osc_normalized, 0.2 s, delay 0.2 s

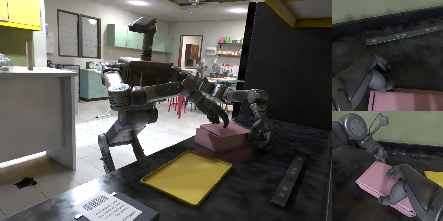R 543 106 98, -5 56 -83, 99 12 2, 69, tips 15 4 124, 24 89 125, 4 88 125, -10 40 66, -21 39 59. L 703 180 40, -10 -56 -82, -89 -31 32, 40, tips 15 -19 124, 24 -75 125, 7 -74 125, -10 -40 66, -21 -39 60. Base. Camera 1206 -713 371, -77 59 -23, 59 80 8

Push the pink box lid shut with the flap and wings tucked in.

[-0.058, 0.006, -0.035, 0.000, 0.000, 0.000, -0.39, 0.000, 0.000, 0.000, 0.000, 0.000, 0.000, 0.002, 0.007, 0.000, 0.000, 0.000, 0.000, 0.000, 0.000, 0.000, 0.000, -0.003, 0.003, 0.000, 0.000, 0.000, 0.17, 0.000, 0.000, 0.000, 0.000, 0.000, 0.000, 0.000, 0.000, 0.000, 0.000, 0.000, 0.000, 0.000, 0.000, 0.000, 0.000, 0.000, 0.000]
